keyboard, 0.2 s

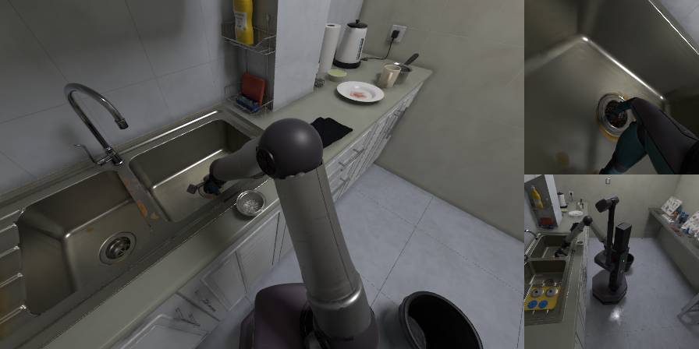R -193 661 479, 6 100 -8, -61 10 79, 96, tips 8 -27 116, 21 81 125, 4 115 124, -9 33 67, -19 34 62. Base. Head 2 48. Camera 1334, 0 74 67, 100 0 0

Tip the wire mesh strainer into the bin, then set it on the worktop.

> f1
